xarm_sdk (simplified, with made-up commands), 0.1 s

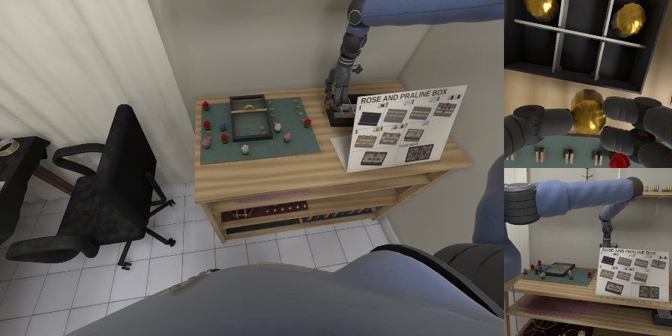R 856 -454 103, 0 0 -100, -100 -3 0, 24, tips 0 -25 158, 15 22 160, -15 22 160. Base. Head -6 57. Camera 127 -15 717, 54 -5 -84, -10 -99 0
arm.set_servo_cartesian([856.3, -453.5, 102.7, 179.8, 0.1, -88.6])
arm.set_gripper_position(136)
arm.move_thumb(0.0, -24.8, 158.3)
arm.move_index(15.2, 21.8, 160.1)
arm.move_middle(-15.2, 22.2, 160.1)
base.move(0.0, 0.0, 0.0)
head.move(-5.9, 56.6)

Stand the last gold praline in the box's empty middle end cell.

arm.set_servo_cartesian([867.9, -490.8, 100.7, 179.6, -0.3, -86.8])
arm.set_gripper_position(52)
arm.move_thumb(0.0, -20.1, 156.1)
arm.move_index(15.2, 18.1, 158.7)
arm.move_middle(-15.2, 19.4, 158.3)
head.move(-5.8, 56.6)
